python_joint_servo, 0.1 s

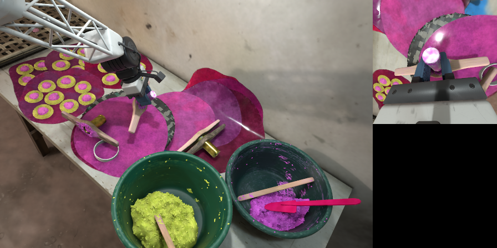R joints -8 18 27 91 -38 38 -84, 905 48 144, 25 -35 -90, -85 -52 -3, 25. Camera 415 -435 857, 54 34 -77, 63 -77 10
arm.servo_j([-0.136, 0.313, 0.470, 1.591, -0.668, 0.665, -1.468])
arm.gripper.move(0.025)

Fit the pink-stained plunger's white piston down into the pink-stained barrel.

arm.servo_j([-0.117, 0.335, 0.440, 1.581, -0.487, 0.717, -1.508])
arm.gripper.move(0.000)
